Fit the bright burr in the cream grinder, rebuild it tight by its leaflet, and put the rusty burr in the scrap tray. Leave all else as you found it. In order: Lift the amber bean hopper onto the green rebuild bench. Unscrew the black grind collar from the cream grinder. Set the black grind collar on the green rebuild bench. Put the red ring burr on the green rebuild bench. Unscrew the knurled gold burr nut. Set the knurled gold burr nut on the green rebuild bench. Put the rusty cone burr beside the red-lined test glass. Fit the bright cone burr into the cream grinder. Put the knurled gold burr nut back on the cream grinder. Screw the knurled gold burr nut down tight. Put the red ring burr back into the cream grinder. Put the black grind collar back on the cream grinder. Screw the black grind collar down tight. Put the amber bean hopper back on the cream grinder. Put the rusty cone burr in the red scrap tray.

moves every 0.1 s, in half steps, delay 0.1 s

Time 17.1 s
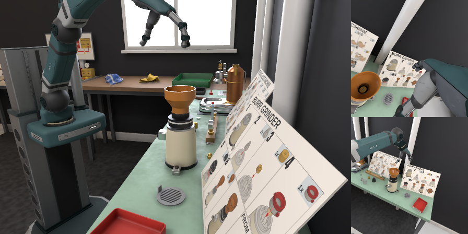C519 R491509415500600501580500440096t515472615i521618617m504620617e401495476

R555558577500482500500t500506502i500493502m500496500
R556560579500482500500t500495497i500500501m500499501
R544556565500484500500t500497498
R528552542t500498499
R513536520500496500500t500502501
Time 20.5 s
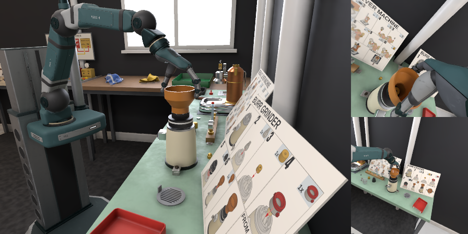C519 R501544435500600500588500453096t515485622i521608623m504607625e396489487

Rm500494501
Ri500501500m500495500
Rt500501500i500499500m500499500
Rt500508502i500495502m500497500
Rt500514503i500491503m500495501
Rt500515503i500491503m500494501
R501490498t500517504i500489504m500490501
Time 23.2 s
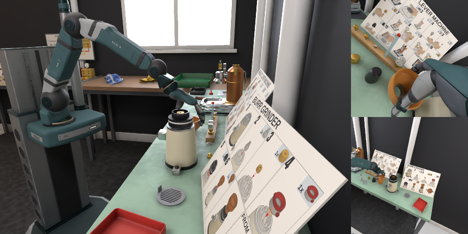C519 R508584473500600500597500477096t516488623i521607624m504602625e403491494

R498508499t499520504i499489503
hold
hold
Rt499518503i499490503
Rt500508502i500495501m501496500
Rt500499500i500501500m500501500
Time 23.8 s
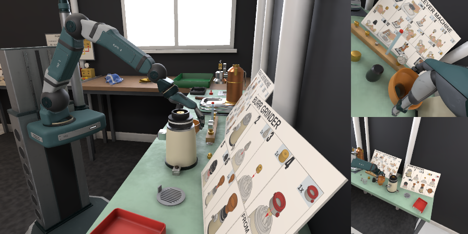C519 R508587473500600500597500477096t515491624i521607624m504602625e404492494

Rt500497499i500502499m500502500
Rt500496499i500504498m500504500
Rt500490494i500510492m500513494
Rt500488492i500516488
Rt499490492i500511491
Rt500496497i500501500
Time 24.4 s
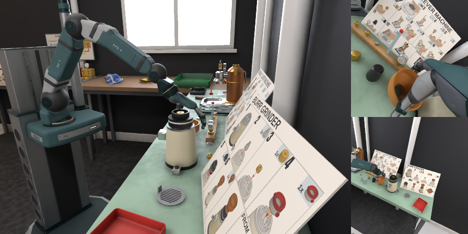C519 R508587473500600500597500477096t514478618i521616618m504613621e404492494

Rt501501501i500495504
Rt501503502
Ri500497502
Rt500501501
R500484500t501501500
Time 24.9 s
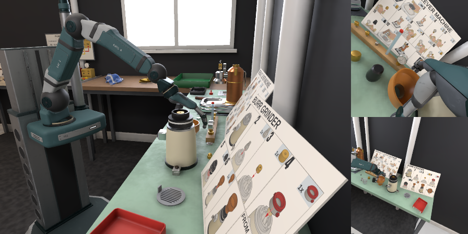C519 R508587473500600500597500477096t515477617i521616618m504617619e404492494

R500458500t500501500
R500426500
R500406500
R499396494
R497392486499502502500
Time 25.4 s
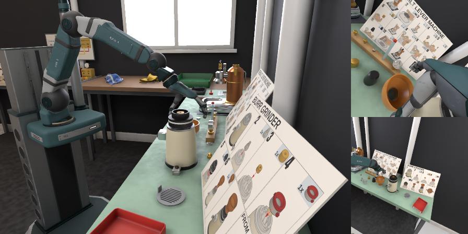C519 R508574473500600500597500477096t515478617i521616618m504617619e399489495

R494400465502506501500
R489414440500512500500
R484442415500516500500
R480466399500520500500
R479486390500520500500
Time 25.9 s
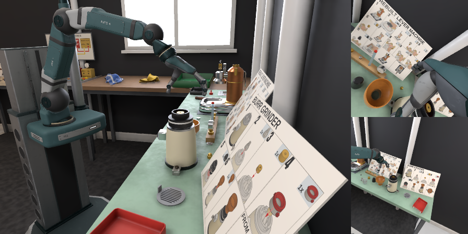C519 R506551462500600500595500469096t515478617i521616618m504617619e394487494

R479496386498520499500
R487500396496518495500
R498500408493514488500
R512498431489510481500
R525498454486504474500
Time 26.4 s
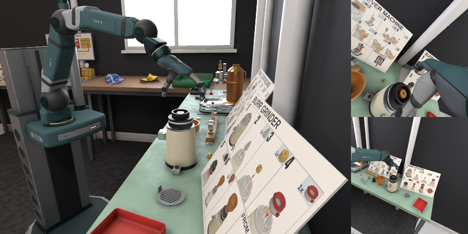C519 R503549436504600498589496454096t515478617i521616618m504617619e395489487

R524498475488502478500
hold
R502498497498500496500
R500500500
hold
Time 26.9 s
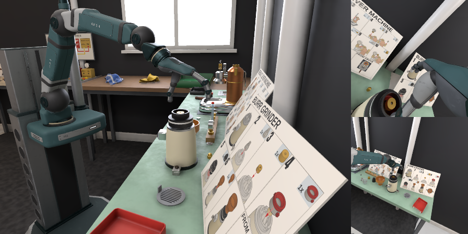C519 R508549430517598491586480453096t515478617i521616618m504617619e395489486

Rt507504502i500502499
Rt535525505i502508495m500507499
Rt559558494i504520486m500520495
Rt556586474i505522483m501529488
Rt519597456m501526486
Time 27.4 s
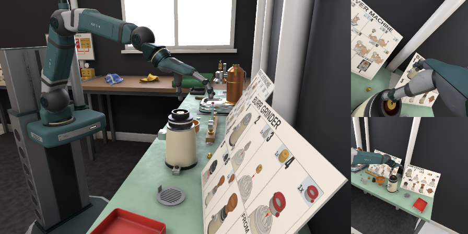C519 R508549430517598490586480453096t562512619i524629610m504630617e395489486

Rt488574461i502509492
Rt477541479i501505495m500506495
Rt485513495i499498502
Rt492496506i493475520m499480514
Rt490481512i490443530m499426517
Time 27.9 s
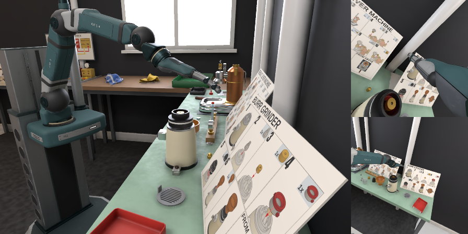C519 R508549430517598491586480453031t562599577i526640601m504650605e395489486

Rt481467511i492418522m501399484
Rt470457501i498429507m503418456
Rt471464494i501457497m503463454
Rt480474495i501485497
Rt491489496i500493498m500499493
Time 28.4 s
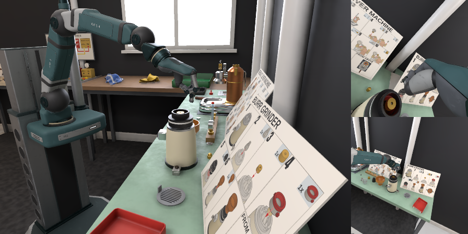C519 R508549430517598490586480453000t530553585i517551625m506544578e395489486

Ri500495499
R500514500496500492500t498498499i500498499
R498534499489500481500t498498499i500499500
R497548501487500477500t499499499
R497552501490500482500t499500498
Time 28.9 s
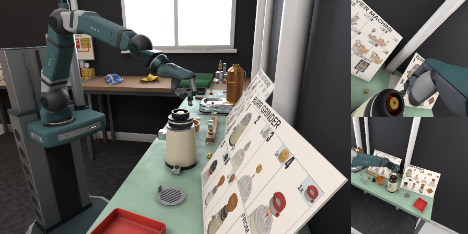C519 R508553429525596486584471455000t522544582i517547624m506544575e394488487

R499550502495500490500t499500499
R499542502
R499526516500498500500
R501512542500494500500
R490504558500492500500
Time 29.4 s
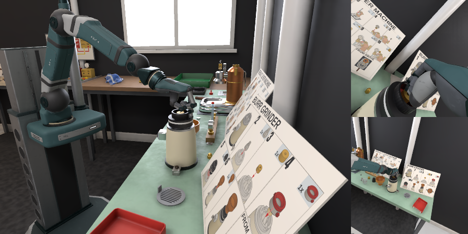C519 R508562431532593483582464456000t521544581i517551626m506544575e395488487

R473504559500492500500i500497499
R454506544
R439504524502500501500i501496499
R435504498502506501500
R438504471501510503500i501494498
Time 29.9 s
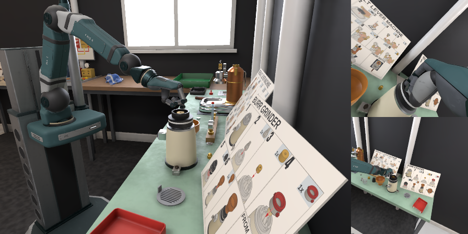C519 R499562443534593484584463460000t521544581i517553626m506544575e386484493

R455504449501512503500i501493498
R478506435501514503500i500495498
R502506435501512503500i500494498
R524508437501508503500
R543508452i500501500
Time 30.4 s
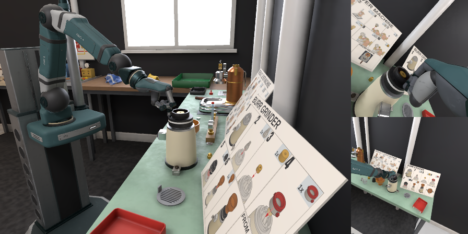C519 R493562430532593481580463452000t521544581i519540622m506544575e383484492

R559508472499498502500t500501500i499503501
R565508499499494502500
R565508528500490500500i499504502
R545508548500490500500
R521506559501488503500i500499500
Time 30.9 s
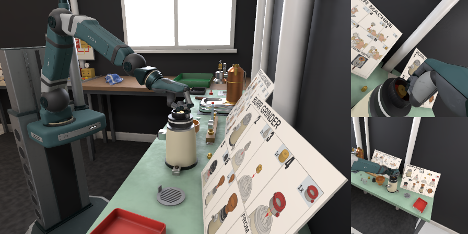C519 R507562429532593482581463455000t521544581i517549625m506544575e393488487

R494506561501490503500
R473506556500492500500
R453506543
R440504523502502501500i501495498
R437504497501506503500
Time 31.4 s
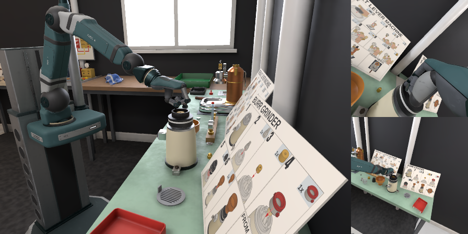C519 R502562442534593484584463460000t521544580i517551626m506544575e389485492

R440504471501510503500i500496498
R455506452501512503500
R475506440501512503500
R501506436501510503500i500499500
R526506438502508501500i499503501
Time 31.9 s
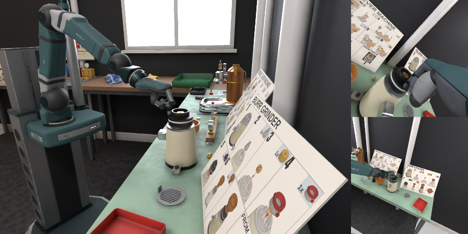C519 R491562433532593481580463453000t521544580i518544623m506544575e382483493

R545506453i499504501
R561506473499498502500
R565508499499494502500i498507503
R562508526499490502500i499504502
R541506546499488502500i499504501
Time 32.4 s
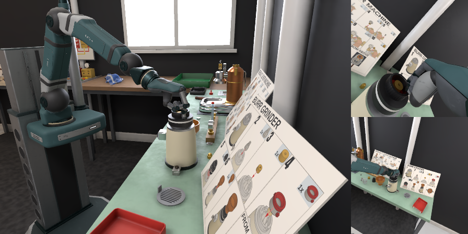C519 R504561427532593482580464453000t521544580i517550625m506544575e391487487

R522506558500488500500i500499500
R497504560500492500500i500497499
R474504557500494500500i500496499
R454504544
R440504525i501493498
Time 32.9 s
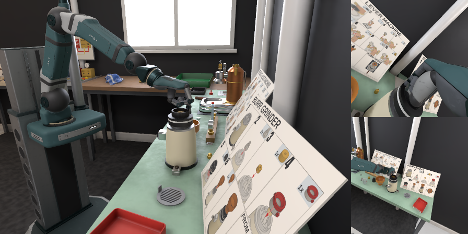C519 R505561440533593484584463460000t521544580i516554626m506544575e391486491

R436504499501506503500
R438504471502510501500i501493498
R456506450502512501500i501496498
R477506437501512503500i500497499
R502506435501510503500
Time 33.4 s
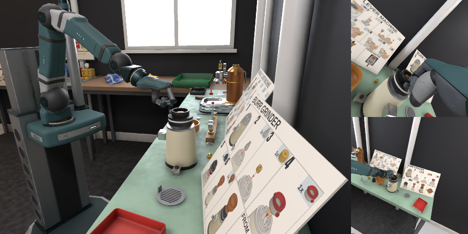C519 R492561436533593482581462455000t521544580i518545623m506544575e381483494

R524506437501508503500i500498499
R543508452i499502501
R561508473499498502500i499503501
R565508499499494502500
R563508527500490500500i499505502
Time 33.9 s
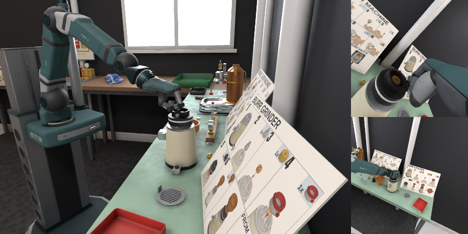C519 R500561425531593481580463452000t521544580i518545623m506544575e389486488

R542508549500490500500i499500500
R523506560500488500500i500499500
R497506560501490503500i500499499
R473506556501492503500i500498499
R453506543i500497499
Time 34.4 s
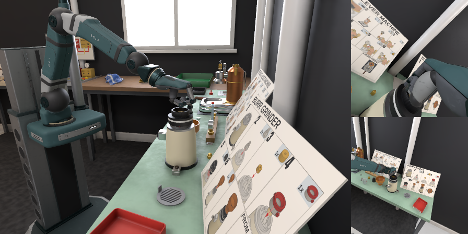C519 R507561438532593484584464459000t521545580i517551625m506544575e392487489

R439504524500502500500
R437506497502506501500
R441506473502510501500
R459490468501508503500
R479464481
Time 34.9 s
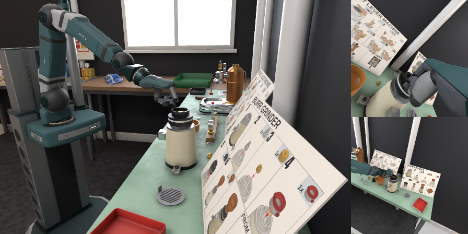C519 R493561439533593483582463456000t521544580i517547624m506544575e382483494

R508450488507502514500
R534458481517500533500
R548476474524500544500
R550486475524500544500
R533490486518500531500
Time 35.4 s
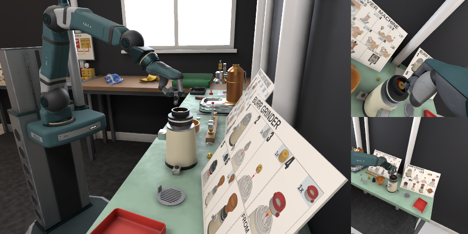C519 R498552435510599494587489453000t521544580i517547624m506544575e387485491

hold
R501498498
R498498499500500500500
hold
hold
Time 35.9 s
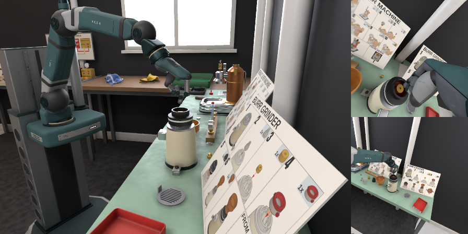C519 R500551434500600500588500452000t521544580i517547624m506544575e396489486

hold
Rt499500503i499505502
Rt499498518i498520504
Rt497480539i497540504
Rt495452540i499550499
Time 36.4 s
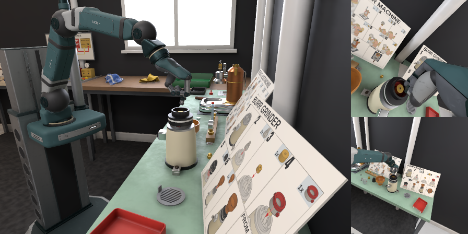C519 R500551434500600500588500452000t520544591i516558627m506544575e396489486

Rt495447525i500541496
Rt497462506
Rt499482497
hold
Rt500497499
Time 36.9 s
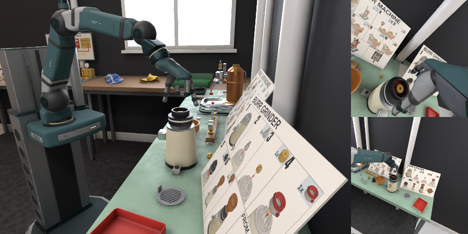C519 R500551434500600500588500452069t515490623i515604624m506544575e396489486

hold
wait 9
R500518500t500508502i500495501
R499534502t500518502i500487501
R500540500i500488500
R500534500i500492499
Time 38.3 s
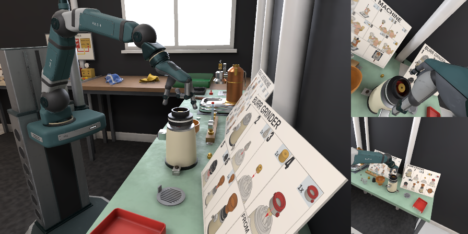C519 R500555434500600500588500452061t515495624i515598626m506544575e396489486

R500522500t500503499
Rt500502500i500497501
Rt500507500i500491501m500500498
Rt499500500i500498500m500500499
Rt500504500i500498500m500499500
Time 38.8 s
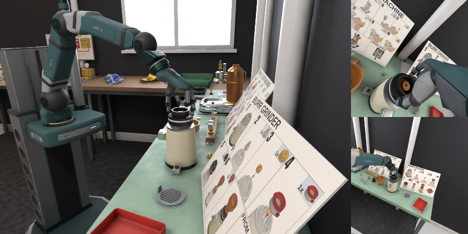C519 R500559434500600500588500452044t515507625i515587626m506544574e397490486

Rt500503500i500498500m500500501
Rt500503500i500496500
Rt500503500
Rt500503500i500502500
Rt500503500
Rt500503500
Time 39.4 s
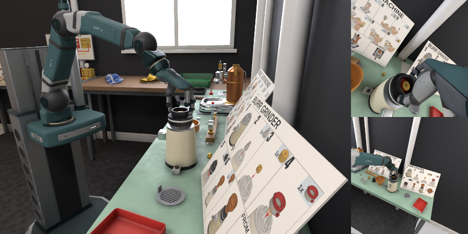C519 R501559434500600500588500452037t515512625i515584626m506544574e397490486

Rt500504500i500502500
Rt500501500i500500499
Rt500507499i500493499m500500498
Rt501513498i501487499m500500497
Rt501515498i501486500m500500497
R500498500t501517498i501484499m500500497
R500486500t501517497m500500497
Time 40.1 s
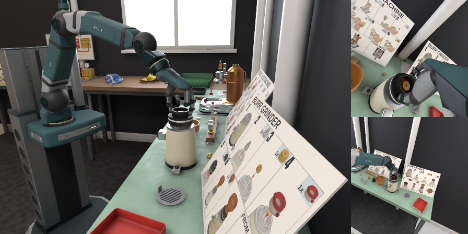C519 R500559434500600500588500452033t515516624i515583626m506544571e397490486

R500468500i501484498m500500497
R500444500m500500497
R496430495m500500497
R473436475500506500500
R447456453500512500500m500500497
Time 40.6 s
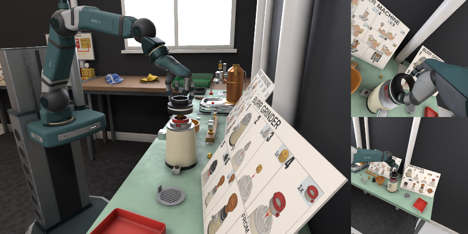C519 R500548433500600500588500452032t515516624i515583625m506544567e396489486

R426482435500518500500
R420506426500520500500
R426538430500518500500m500501498
R437568442500516500500
R459594461
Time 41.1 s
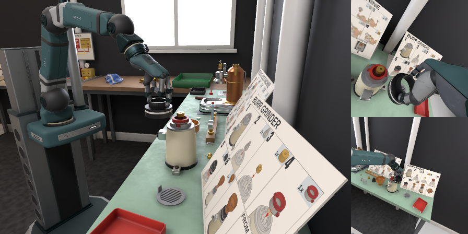C519 R482549418500600500579500439033t515516624i515583625m506544564e388486486

R477606477499504502500
R489614491
R495616497
R497614498
R498608499
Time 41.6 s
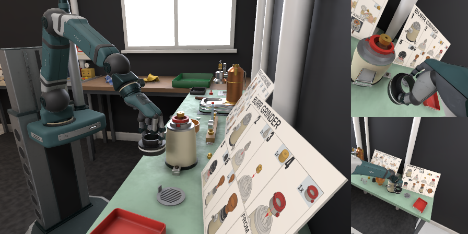C519 R478577414500600500577500437033t515516624i515583625m506545563e391488481

R498588499
R500564500
R500542500
R499530502
R500516500
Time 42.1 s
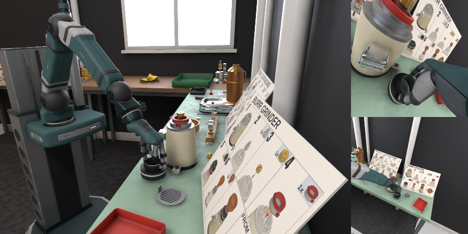C519 R478596414499600500577500437033t515516624i515583625m506545563e397493476

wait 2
Rt501512498i501488499
Rt500504500i500496500
Rt500499500i500501500
Rt500497500i500503500
Rt500495500i500505500
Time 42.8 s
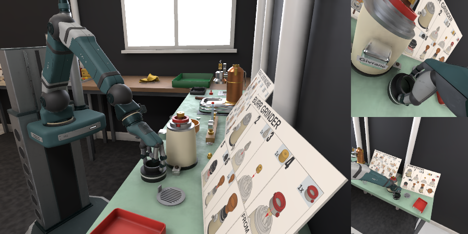C519 R478597414500600500577500437035t515514624i515584625m506545563e398494475

Rt500491500i500507500m500499505
Ri500503500m500500506
Rt500495500i500499500m500500506
R500496500i500498500m500500506
R500472500m500499505
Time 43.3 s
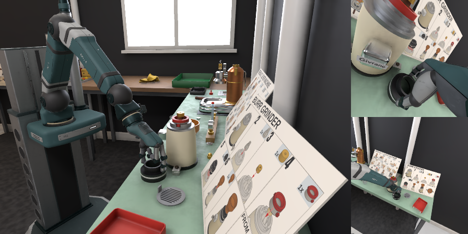C519 R478597414500600500577500437046t515505624i515588625m506544569e398494475

R500440500m500499504
R498410499
R499392502m500500501
R500382500
R502382504
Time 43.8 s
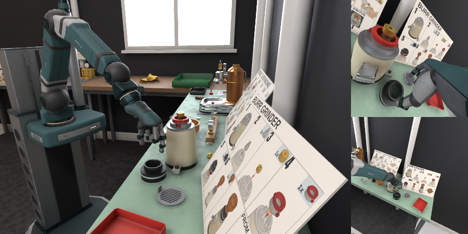C519 R478577414500600500577500437046t515505624i515588625m506543574e392489480

R514388512500498500500
R530396527500494500500
R553420547500486500500
R571450563502482501500
R583484574502480501500
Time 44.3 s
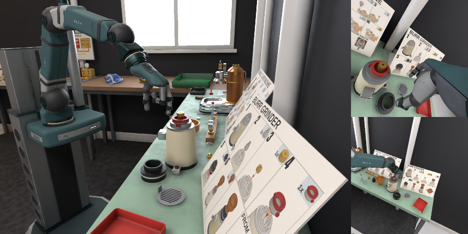C519 R485552420500600500581500442046t515505624i515588625m506543574e388486485

R584508576500480500500
R561540559500486500500
R535564535501492498500
R515568514
R506552506
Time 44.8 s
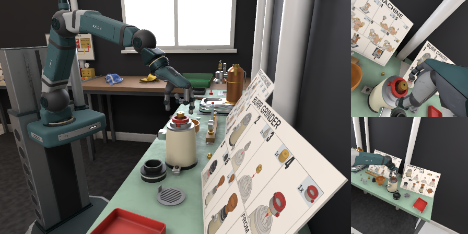C519 R500560433499600500588501452046t515505624i515588625m506543574e397490486

R501528503
R499510502
hold
hold
Rt501505500i500495500
hold
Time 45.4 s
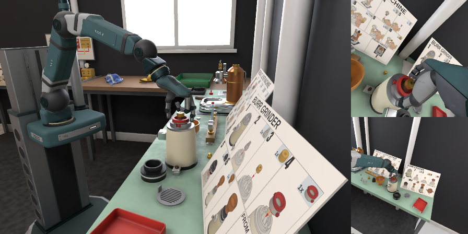C519 R500565434500600500588500452046t515505624i515588625m506543574e398490485

hold
Rt500504500i500495500
Rt500504500i500495500
Ri500500499
Rt500503500i500501500
Rt500504500
